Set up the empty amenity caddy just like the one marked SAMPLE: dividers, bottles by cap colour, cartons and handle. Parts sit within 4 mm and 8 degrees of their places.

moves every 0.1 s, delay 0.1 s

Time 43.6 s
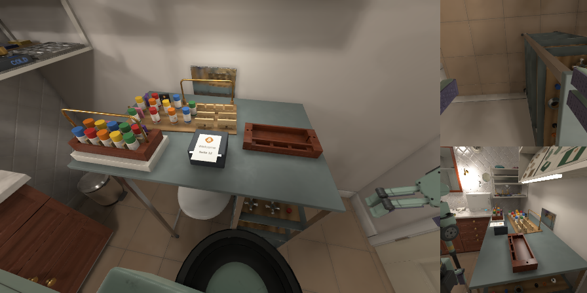C546 R606591280500600500403500524120e573547198 E514546

hold
R499497501
R496493504
R491492510500496500500
R485493516500490500460
R481494519500485500460
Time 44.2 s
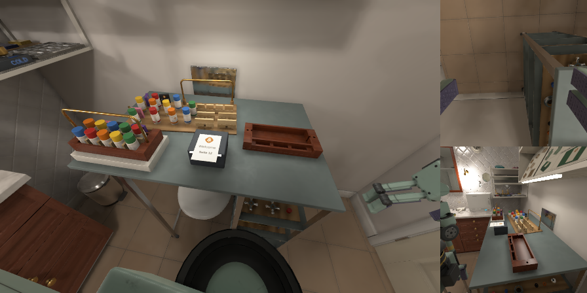C546 R602587284500600500402500517117e574546201 E514546

R482495518500482500460e506497512
R482495518500481500460
R482494519500481500460
R480494520500481501460
R478493522500481501460
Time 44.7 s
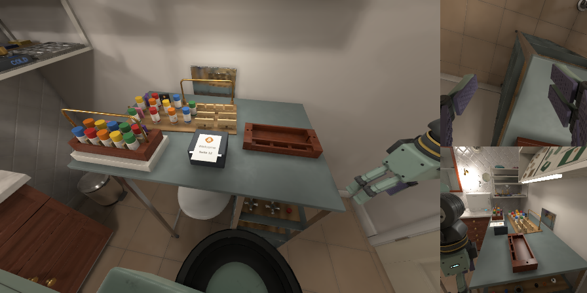C546 R592584295500600500402500483075e578546208 E514546

R477493523500481500460e508496520
R477493524500482500460e507494521
R475493526501482500460e508496524
R474493527501481500468e508497527
R473492527500481500500e507495530
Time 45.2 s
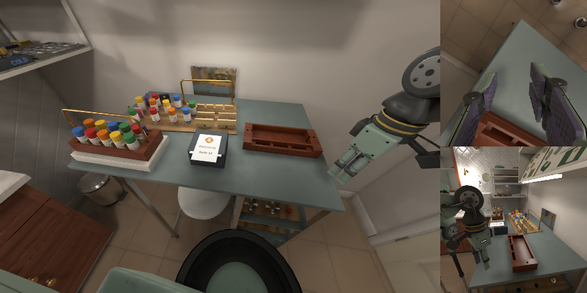C546 R579581308500600500413500450030e583544221 E514546

R472491529500481500500e507495533
R472492530500481501500e506495534
R471492530500481501500e504495536
R469491531501484500500e504499541
R465489536501486500500
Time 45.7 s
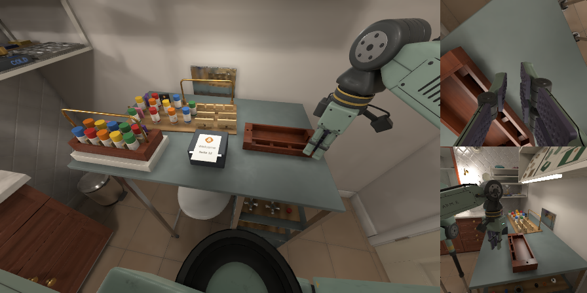C546 R563576324500600500436500423016e586541241 E514546

R466490535500490500500e499498548
R468491532e496496543
R475493525e494494531
R485495515
R493497508
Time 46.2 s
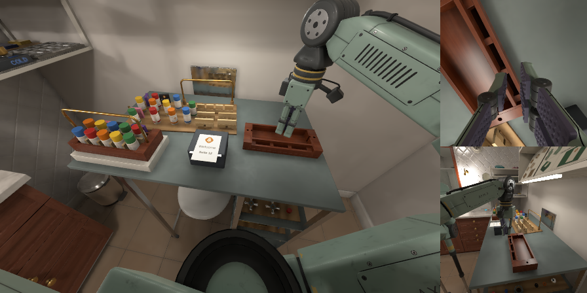C546 R548571339500600499443500418016e583538261 E514546

hold
hold
hold
hold
B500502500
B502506500
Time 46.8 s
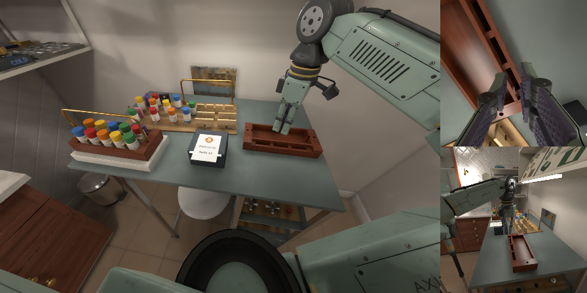C546 R548571340500600500443500418016e583538262 E514546

R499500500 B504512500
B505518500
B506524500
B508530500
B509534500
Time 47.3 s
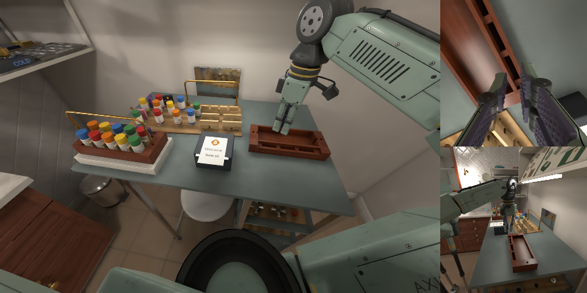C546 R548571340500600500443500418016e581538263 E514546

B510537500
B511539500
B511540500
B511542500
B511541500
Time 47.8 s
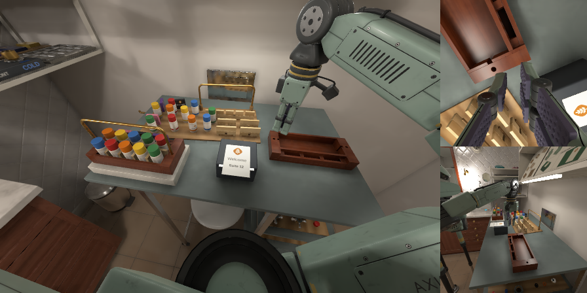C546 R548571340500600500443500418016e581538263 E514546

B511539500
B510537500
B510535500
B509531500
B507526500
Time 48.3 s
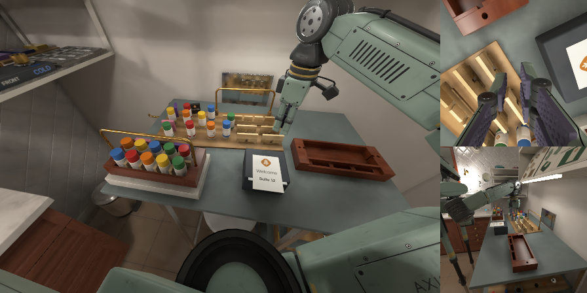C546 R548571340500600500443500418016e582538263 E514546

B505521500
B504515500
B503510500
hold
hold
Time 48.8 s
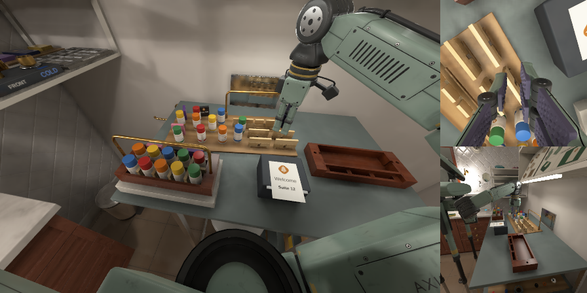C546 R548571340500600500443500418016e583538262 E514546

hold
E490498
E465495
E437491
E420488
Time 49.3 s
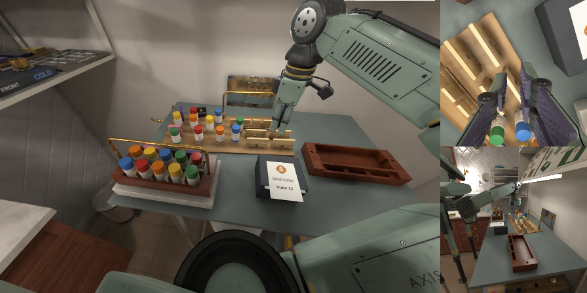C546 R539571343500600500449500414016e580538268 E510546

E425489
E450493
hold
hold
hold
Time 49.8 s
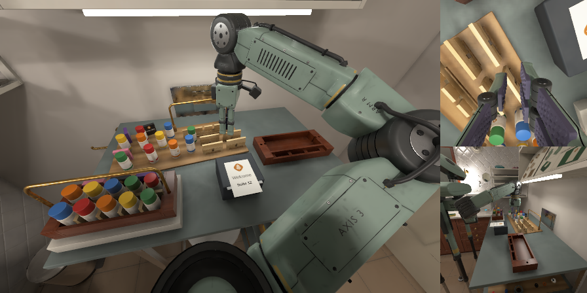C543 R504572349500600500477500403016e566539290 E493543

hold
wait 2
R499497502
R497495504500499500500
R493500510500495500500
R489507516500491500500
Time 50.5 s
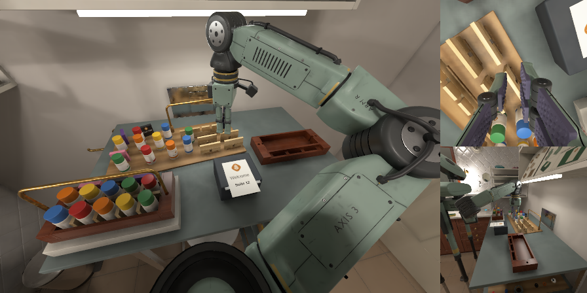C543 R503571351500600500479500402016e564539292 E492543

R486512522500487500500
R484513527500485500500e485508525
R481514529500484500500e482508526
R480513530501483500500e480509527
R480513532501483500500e479510526
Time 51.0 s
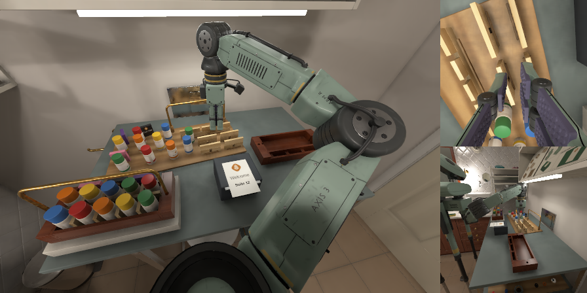C543 R494577364500600499505499400016e555544306 E492543

R481512532501484500500e478510525
R483510528501487500500e480509521
R485509524501489500500e481507518
R490509516501494500500e489505510
R495509509
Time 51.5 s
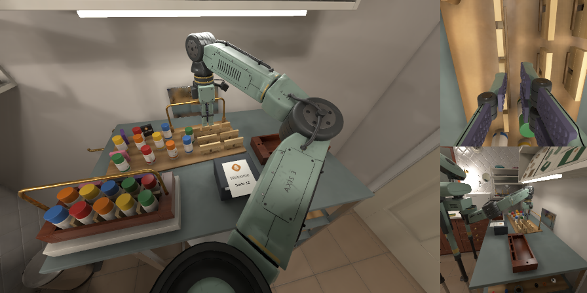C543 R485583379501600499529499404016e544548317 E492543

R499505503
hold
hold
hold
hold
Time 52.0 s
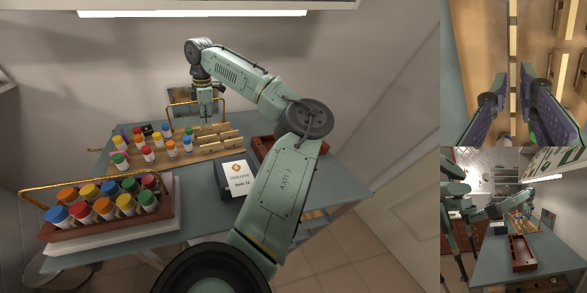C543 R484585380500600500530500404016e544549318 E492543

R500504500
R500509500500500501500
R500515500
R500517500
R500516500
R500512500
